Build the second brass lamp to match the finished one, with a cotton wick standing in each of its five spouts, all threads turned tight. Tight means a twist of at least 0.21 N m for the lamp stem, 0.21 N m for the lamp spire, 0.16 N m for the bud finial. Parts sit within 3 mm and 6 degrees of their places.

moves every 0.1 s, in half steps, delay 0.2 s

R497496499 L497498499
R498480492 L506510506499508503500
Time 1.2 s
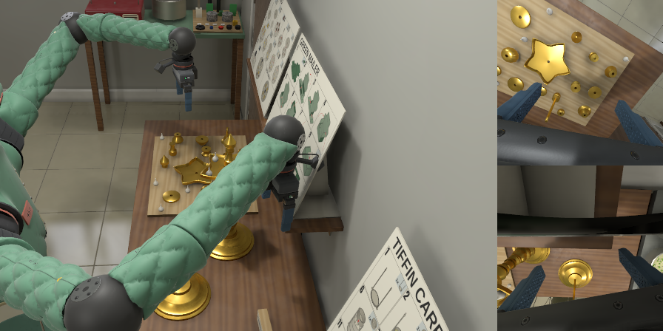C537 R528695466500600500536500407110e454660365 L455709618500600500464500593110e347673681

R496456479504500500500 L516532514499520505497
R497434464513500502500 L525546522498540508500
R498422450519500505500e483506475 L531544528499558510494e545524496
R497416441527500507500e480512470 L532540530499570510500e549520491
R498418443532500506500e484518470 L529534529501572509494e544520492
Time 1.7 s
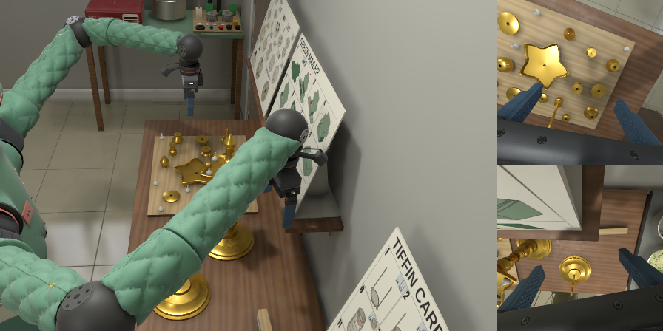C537 R528685460499600506536506407110e452661362 L460717622495600499486500599101e350676681

R501420443535500507500e488524472 L528532527502574508500e544522492
R502424450536500509500e492520479 L527530526503574505493e540520492
R502432454536500509500e494522483 L527530528502574503500e534520494
R503434456537500508500e496520486 L527528528502574503495e529518494
R506438456535500507500 L526526527504574502500e529518494
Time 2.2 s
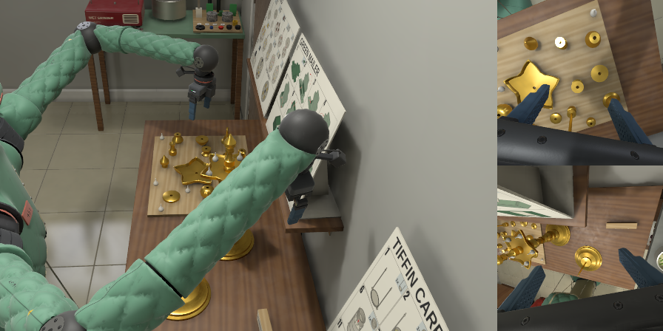C537 R529664445492593536534537413110e445666352 L468726629489599506551500586088e359681680

R508442455535500507500 L526526527507574503495e527518495
R509446457535500507500 L526524527509574504500e525512494
R512450455536500509500 L526524527512572504496e522510494
R516452453536500509500 L525522529515570502500e520510495
R516452450536500506500 L526524531522572501500e514508496
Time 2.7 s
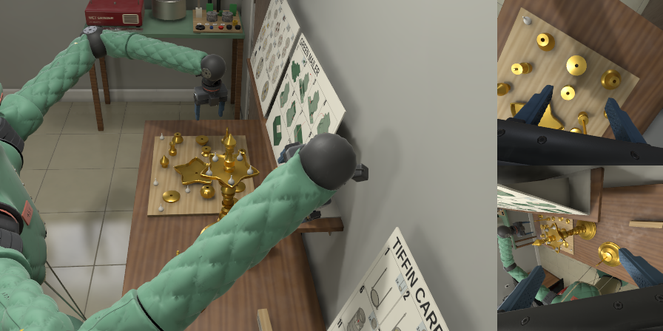C537 R532648431485573567530568433110e442672346 L477735637494598520596500527074e364685679

R516454450536500506500 L528524530525570499500e511508498
R517460447535500507500 L530524531527566495500e501508502
R518460442536500509500 L533524531531566490500
R518464437536500509500 L533528531534566486500
R513470433535500507500 L536530528532562480500
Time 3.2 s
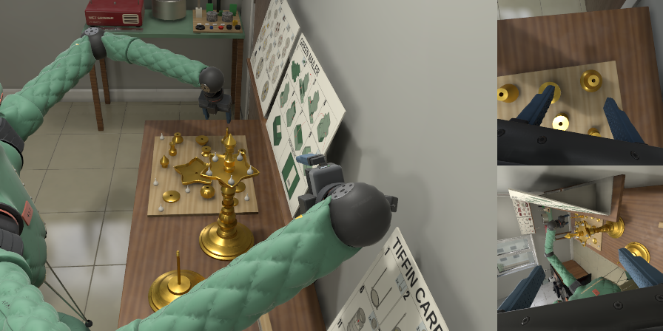C537 R538637416481545587524588460110e443678344 L486742645516590540593500463074e363687680

R508476429535500507500 L536538525531560474500
R501484417537500508500e497530488 L530542519527550474500e473534517
R492494411537500508500e489534478 L519544512519534481500
R480506407535500507500 L509530504510520489500
R471518410529500506500
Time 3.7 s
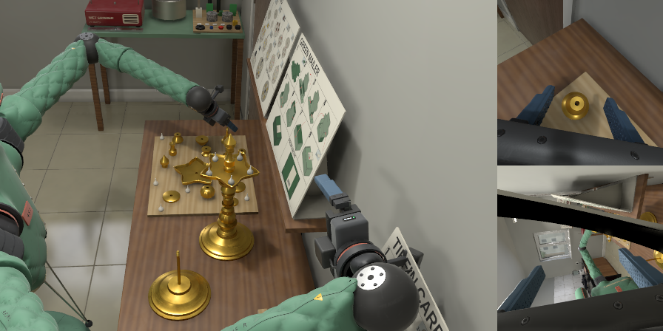C537 R540632397479516597519598488110e442684341 L494751651550573546567501426074e356693684

R467522427522500505500
R471522449514498503500
R481514472507498500500
R490504492
R494498501500500500500
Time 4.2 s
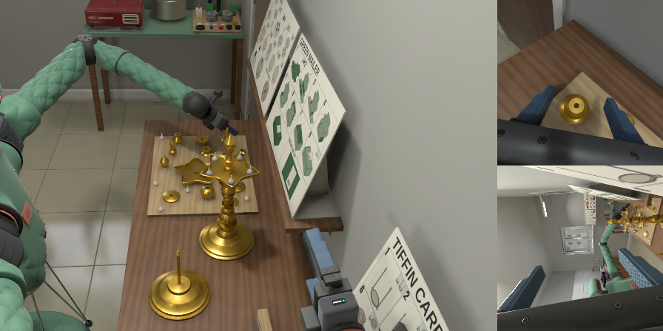C537 R534638378479494598514599509110e433697332 L495754651555571545563501422074e353695685

hold
hold
hold
R497494502
R495492503 L497496502
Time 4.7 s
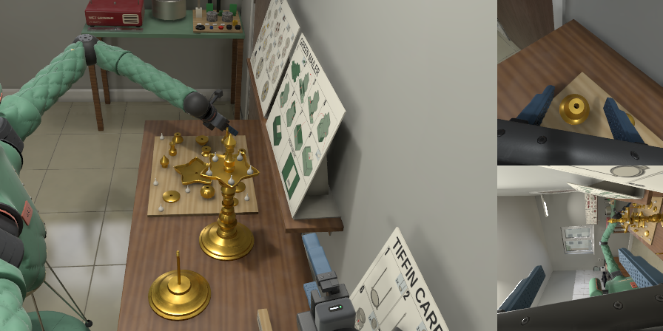C537 R534639377479493598514599510110e432698331 L495754651555571545563501422074e354695685

hold
R494494501
hold
hold
R497496502 L498518501499500498500
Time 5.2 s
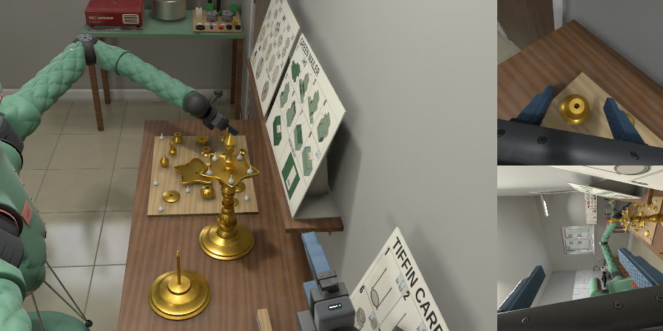C537 R533638377479493598514599510110e432698331 L495754651555571545563501422074e353695685

L497540502
L497546502
L498540501
L498530501
L497526499
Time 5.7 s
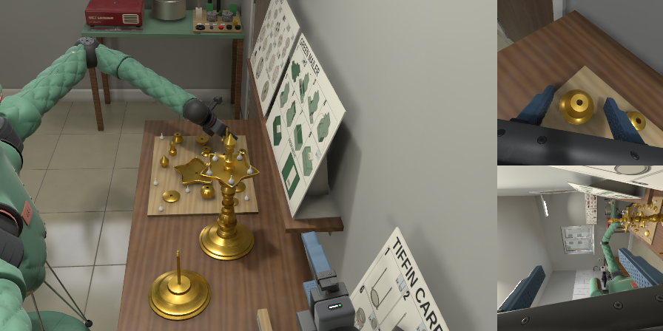C537 R533638377479493598514599510110e432698331 L495763651555571544563500422074e354699685

L497516499
hold
L497500502
L497500502499498498460
L497500502499498498460
L498500501498500501460
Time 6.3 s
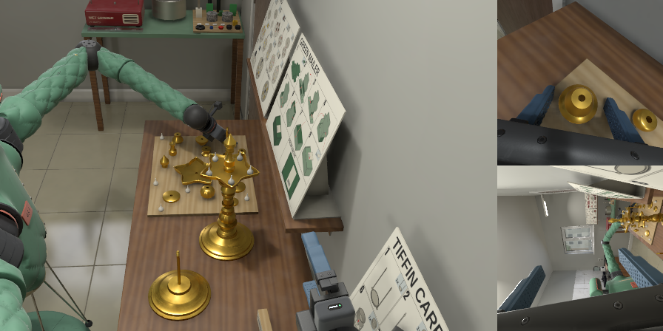C537 R533638377479493598514599510110e432698331 L495767651555570545563500422074e355701685

L500500500498502501460
L500500500500500500490
L498500501500500500490
L498500501500500500490
hold
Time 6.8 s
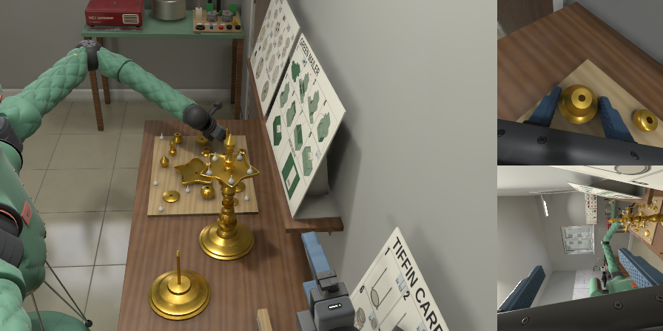C537 R533638377479493598514599510110e432698331 L495767651555570545563500423056e355701685

hold
hold
hold
L498498501
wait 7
L498498501500500500510
L498498501500500500507
hold
hold
L498496501500504500500
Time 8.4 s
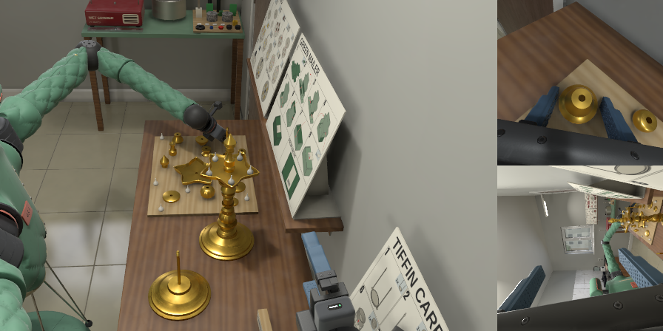C537 R533638377479493598514599510110e432698331 L495767651555570545563500422063e355701685

L497496499500516500500
L497496499499528498500
L497498499499534498500
L498500501500532500500
L500500500500520500500
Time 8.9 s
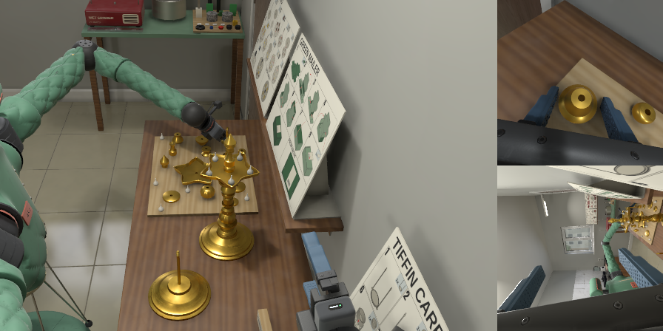C537 R533638377479493598514599510110e432698331 L495767651561570536551499414063e351702686

hold
L498500501
L498500501500500500460
L498500501500500500460
L498500501500500500460
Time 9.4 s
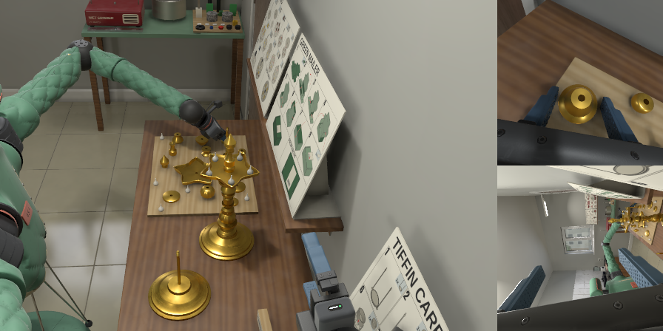C537 R533638377479493598514599510110e432698331 L495767650565570529541500409060e347703688

L497500502498500501490
L497500502497500499490
L497500502499500498490
hold
hold
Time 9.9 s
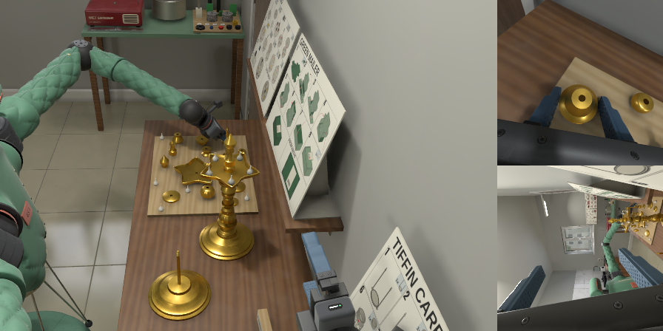C537 R533638377479493598514599510110e432698331 L495767650565570528540500408056e346703688

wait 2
L490474492
L480446482
L468422463500500500500e492468498
L459416448500502500500e492468498
L454418437500504500500e495472496
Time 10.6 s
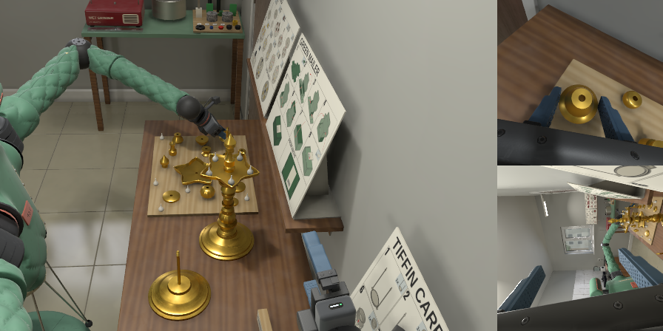C537 R533638377479493598514599510110e432698331 L492760648565571528541499409056e345701688

L455428434500506500500e497472495
L458436427500506500500e505470492
L461438421500508500500
L463444412500508500500
L464448407500508500500
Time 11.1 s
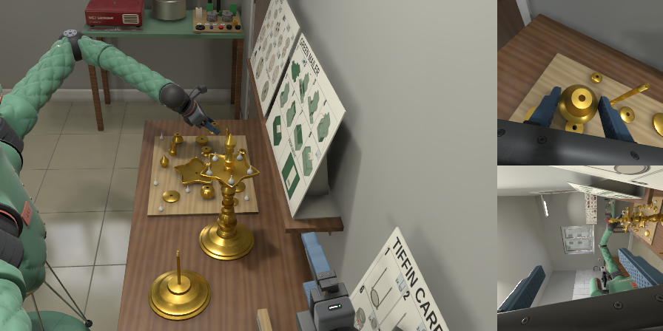C537 R533638377479493598514599510110e432698331 L481741630566571525536500407056e341693687

L470456406500508500500
L473460402500508500500e548466482
L475464401500510500500e552460478
L477466397499510498500e557460475
L480470398499510498500e564466470
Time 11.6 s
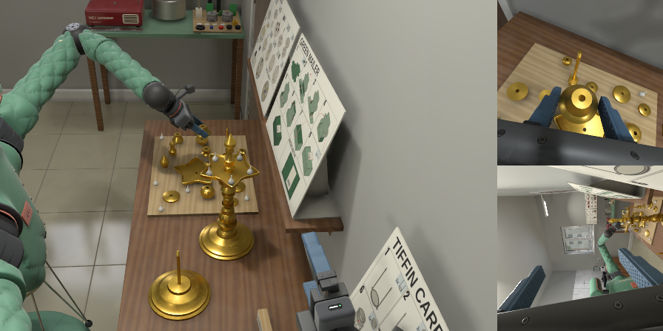C537 R533638377479493598514599510110e432698331 L473729604568571521529500404056e347685684

L481472399500510500500e568464466
L482472398500510500500e572462461
L485474394500510500500e576460456
L486476396500510500500e577462453
L488478395500512500500e578464448
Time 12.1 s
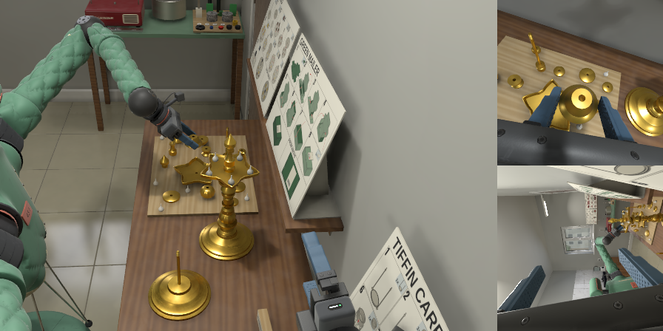C537 R533638377479493598514599510110e432698331 L468722573570570514519500402056e366672674

L489480394499512498500e579464442
L489482397499510498500e577466439
L489482397500510500500e579468433
L490482396500510500500e578470429
L492484395499510498500e578472424
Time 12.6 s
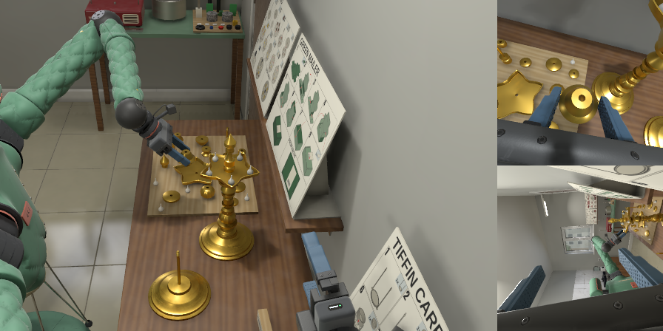C537 R533638377479493598514599510110e432698331 L466718547571570508511500401056e381663662

L494486394499510498500e576474421
L494486394500510500500e574476417
L491486393500510500500e571478412
L491488393499510498500e567480410
L490490396499508498500e566484408
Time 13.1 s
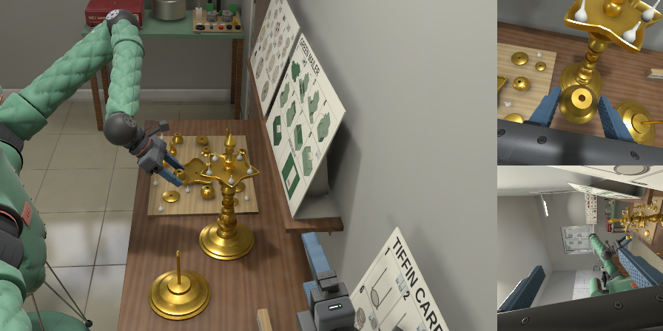C537 R533638377479493598514599510110e432698331 L465715519571571501502500400056e400654642

L490492396500508500500e562486406
L489494397500508500500e557488405
L486498396499508498500e553492399
L484500397499506498500e549494400
L478506399499506498500e547498396
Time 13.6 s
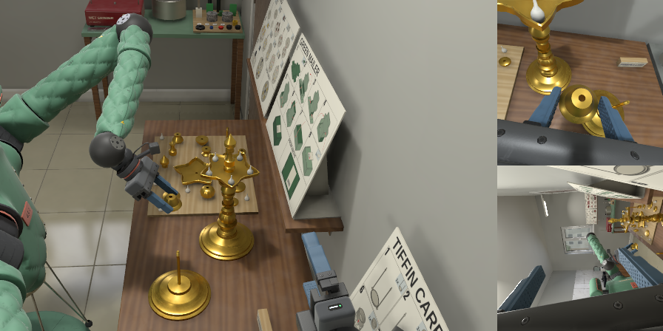C537 R533638377479493598514599510110e432698331 L463714487571570496494500400056e417647612

L476514407e544504403
L480522433500504500500e536512424
L486526457e528516446
L491516482e518514472
Le511510487
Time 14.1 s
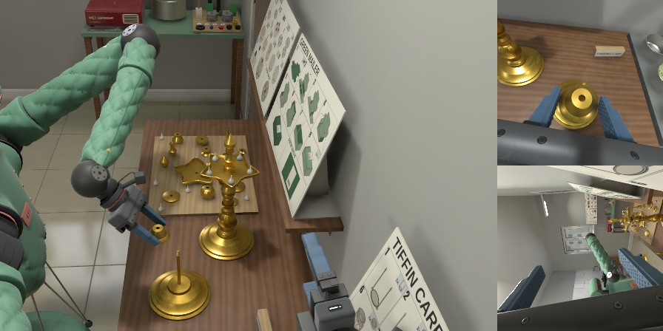C537 R533638377479493598514599510110e432698331 L458720465571571493490500401056e426647591

hold
hold
L518498498499500498500
L538500498
L551500499
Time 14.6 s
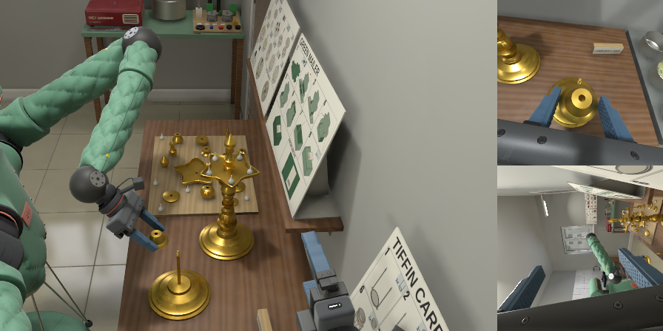C537 R533638377479493598514598510110e432698331 L459721464571570493490500401056e427648590

L548500499
L535504500
L516510500
L504506500
hold
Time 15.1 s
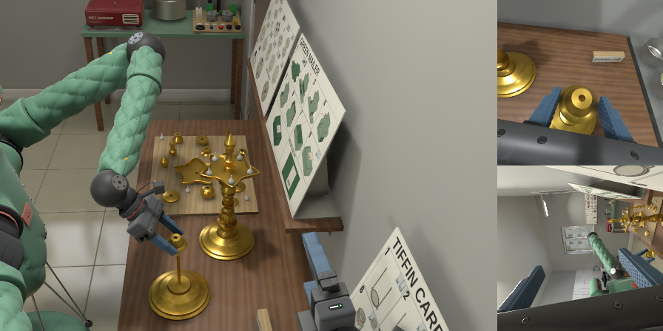C537 R533638377479493598514599510110e432698331 L470723464571570493490500401056e429651590

hold
hold
L497506502
L497518502
L497520502
L497516502
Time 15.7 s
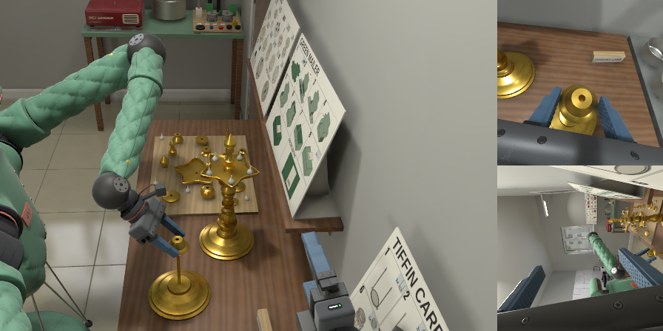C537 R533638377479493598514599510110e432698331 L471724464571570493490500401056e430652590

L497506502
hold
hold
L496530500
L497566499
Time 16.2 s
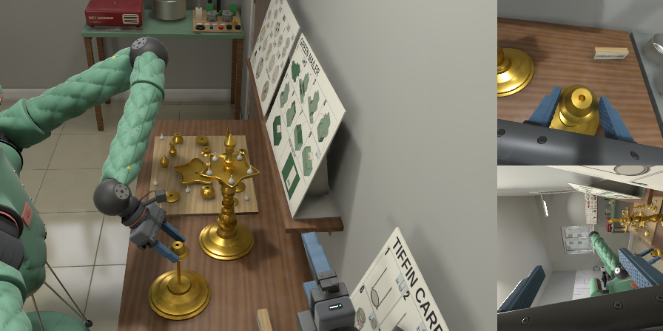C537 R533638377479493598514599510110e432698331 L471729464571570493490500401056e431654589

L498592501
L497594502e532554480
L497586502e530552480
L497570502e525546480
L496546500e518536484
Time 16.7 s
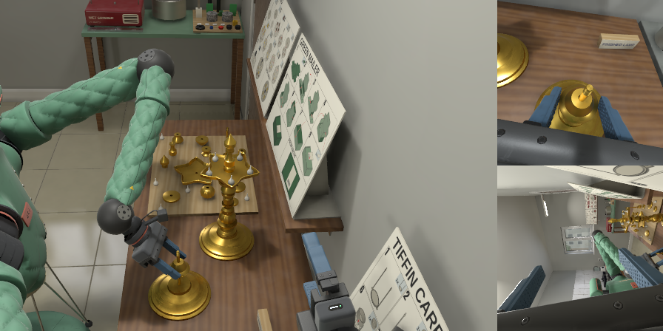C537 R534638377479493598514599510110e432698331 L471749464571570492490500401056e438666585

L496520500e511522491
L497506502e506514494
Le504508495
hold
hold
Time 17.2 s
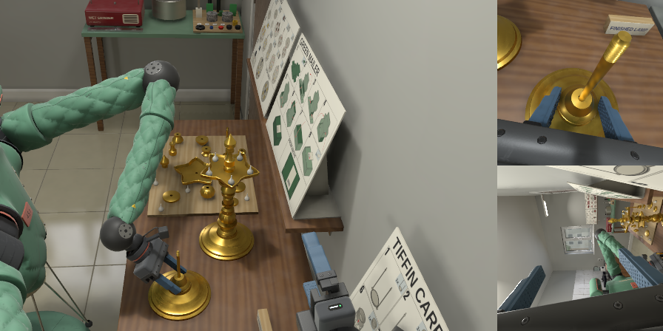C537 R533638377479493598514599510110e432698331 L471759464571570493490500401056e440670583

L497496502498500501515
hold
hold
hold
L497498499
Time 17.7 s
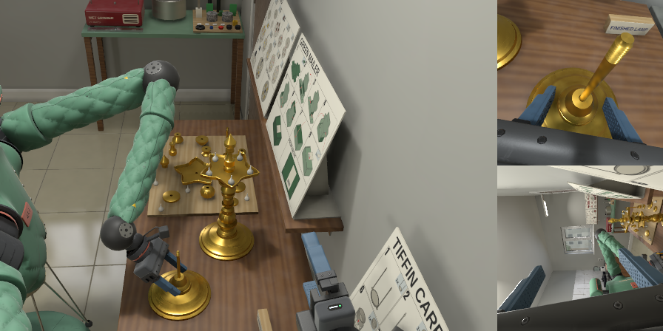C537 R533638377479493598514599510110e432698331 L471758464571570492490499401071e440670584

hold
hold
hold
L475480508
L449462517
L438450533
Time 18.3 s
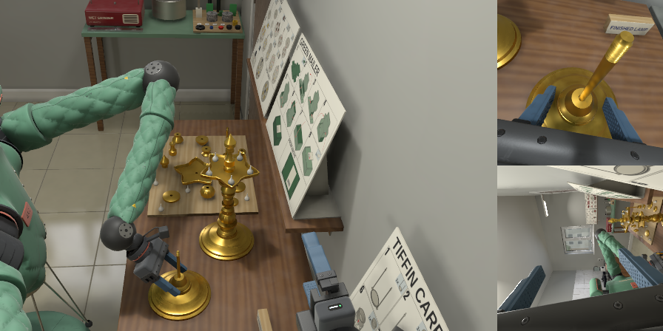C537 R533638377479493598514599510110e432698331 L470758464570571492490499401071e440670584

L437444550501500502500
L452446571500500504500
L470454586501500506500
L489464598501500506500
L503474601502500508500
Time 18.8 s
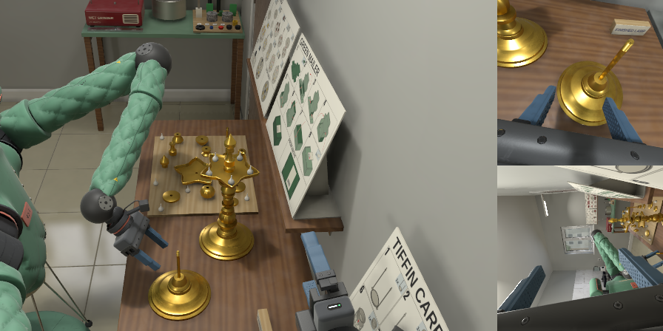C537 R533638377479493598514599510110e432698331 L456744479569572492489499401071e430660601

L512480605501498509500
L518486602501498509503
L523492599501500509500
L528494600502500511500e442516589
L534496601502500511500e441516580
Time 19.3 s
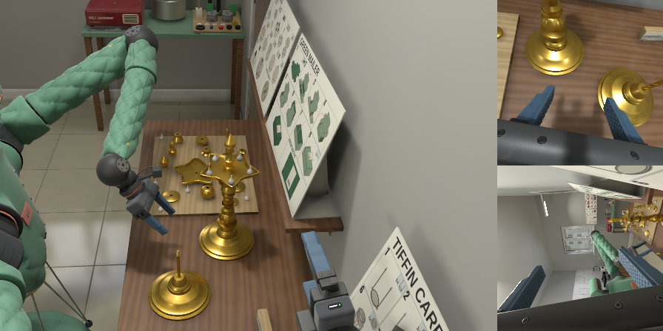C537 R533638377479493598514599510110e432698331 L460740506563577493489499401074e414661630

L534496599501500509500
L537498595501500509500
L541498594504500510500
L546500594504500510500
L551500591501498509500
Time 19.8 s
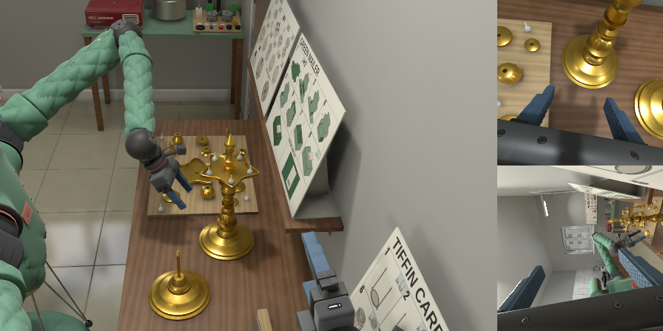C537 R533638377479493598514599510110e432698331 L469740530556582493489499401074e400665648

L553500587501498509500e473524533
L555502586501500509500e480520524
L557504582501500509500
L559506581502500508500
L561512577501500506500
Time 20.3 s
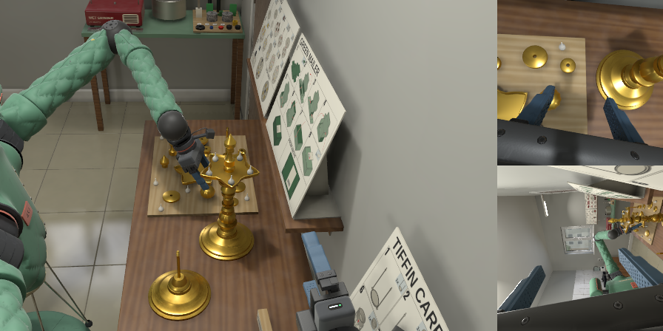C537 R533638377479493598514599510110e432698331 L484741554549587495490500401074e389671660

L565520575501500506500e511526503
L563534572e518530498
L556542562502500503500e522534498
L539546542e524536497
L522540524e522528494
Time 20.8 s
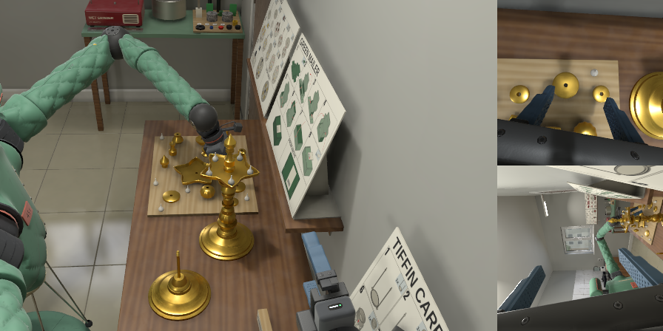C537 R533638377479493598514599510110e432698330 L503749575542590496489500401074e389679664

L507524512
hold
L497496499
hold
L498500501
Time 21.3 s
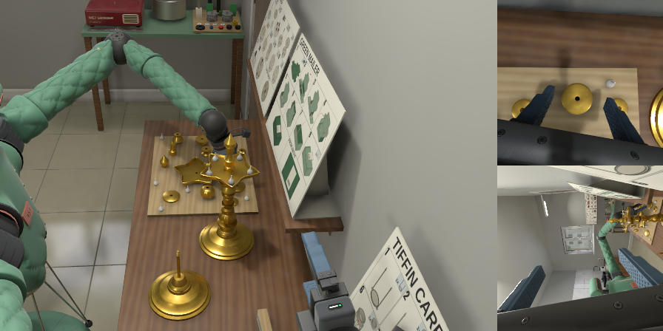C537 R533638377479493598514599510110e432698331 L506755578542591496489501401074e390682664

L498518501498498501500
L498536501
L498542501
L498534501
L497528499
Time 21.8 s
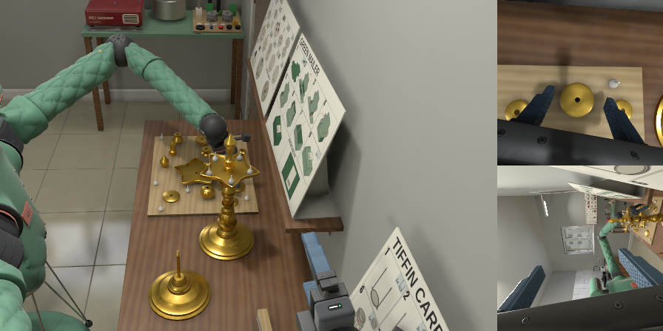C537 R533638377479493598514599510110e432698331 L506762578542591496490500400074e391686665

L497524499
L496516500e515506491
Le510502494
L498498501
hold
